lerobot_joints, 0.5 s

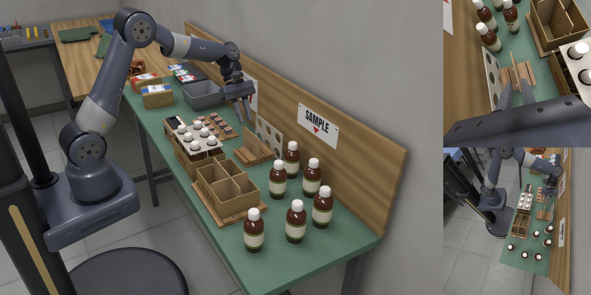R joints 3 41 69 -34 77 109, 558 -146 135, -11 -54 -84, -98 20 0, 20. Torso joints 420. Camera -135 -970 726, 49 68 -55, 79 -61 -5
{"j1.pos": 3.0, "j2.pos": 41.3, "j3.pos": 69.3, "j4.pos": -33.6, "j5.pos": 77.3, "j6.pos": 108.6, "grip.pos": 18, "t1.pos": 420.4}

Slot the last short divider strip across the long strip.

{"j1.pos": 4.0, "j2.pos": 42.3, "j3.pos": 70.9, "j4.pos": -34.3, "j5.pos": 74.7, "j6.pos": 109.2, "grip.pos": 18, "t1.pos": 420.3}
